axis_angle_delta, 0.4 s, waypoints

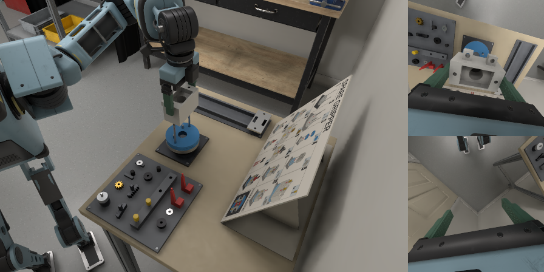R 429 -54 1186, 0 0 -100, 0 100 0, 110. L 237 559 1043, 0 0 -100, -52 86 1, 100. Base. Camera 784 299 1554, -58 35 -74, 50 87 3

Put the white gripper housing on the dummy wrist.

right position: 0.0 0.0 0.0
left position: 0.0 0.0 -2.7; gripper: 8.9
base: 0.0 0.0 0.0
